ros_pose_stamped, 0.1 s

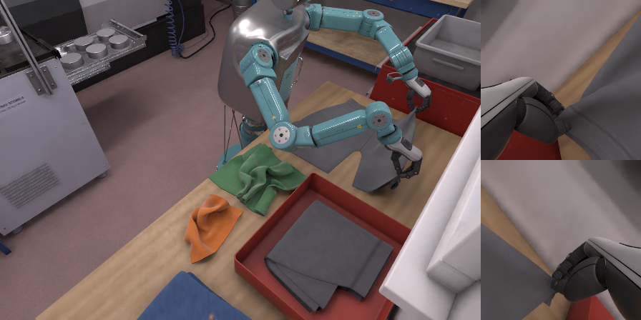R 671 -357 146, 13 -4 -99, 99 -3 13, 0, tips 15 45 122, 20 58 125, 4 55 124. L 680 83 97, 13 1 -99, -97 19 -13, 2, tips 15 -43 122, 19 -60 124, 4 -59 124. Base. Camera 507 -1137 867, -31 60 -74, 88 47 0
right_pose: {position: {x: 0.6708, y: -0.3572, z: 0.1464}, orientation: {x: 0.717, y: 0.694, z: 0.033, w: 0.058}}
right_gripper: {position: 0.0000}
right_thumb: {thumb_x: 0.0152, thumb_y: 0.0446, thumb_z: 0.1219}
right_index: {index_x: 0.0196, index_y: 0.0580, index_z: 0.1251}
right_middle: {middle_x: 0.0044, middle_y: 0.0548, middle_z: 0.1237}
left_pose: {position: {x: 0.6801, y: 0.0829, z: 0.0968}, orientation: {x: -0.635, y: 0.770, z: -0.039, w: 0.054}}
left_gripper: {position: 0.0019}
left_thumb: {thumb_x: 0.0153, thumb_y: -0.0425, thumb_z: 0.1217}
left_index: {index_x: 0.0190, index_y: -0.0596, index_z: 0.1243}
left_middle: {middle_x: 0.0039, middle_y: -0.0594, middle_z: 0.1241}
base: {forward: 0.0000, left: 0.0000, turn_left: 0.000}

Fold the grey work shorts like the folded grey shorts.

right_pose: {position: {x: 0.6646, y: -0.3558, z: 0.1561}, orientation: {x: 0.715, y: 0.696, z: 0.035, w: 0.062}}
right_thumb: {thumb_x: 0.0183, thumb_y: 0.0657, thumb_z: 0.1115}
right_index: {index_x: 0.0196, index_y: 0.0397, index_z: 0.1173}
right_middle: {middle_x: 0.0048, middle_y: 0.0487, middle_z: 0.1205}
left_pose: {position: {x: 0.6770, y: 0.0837, z: 0.1023}, orientation: {x: -0.638, y: 0.766, z: -0.043, w: 0.061}}
left_gripper: {position: 0.0000}
left_thumb: {thumb_x: 0.0187, thumb_y: -0.0635, thumb_z: 0.1117}
left_index: {index_x: 0.0196, index_y: -0.0425, index_z: 0.1173}
left_middle: {middle_x: 0.0043, middle_y: -0.0524, middle_z: 0.1211}
base: {forward: -0.0001, left: -0.0002, turn_left: 0.000}
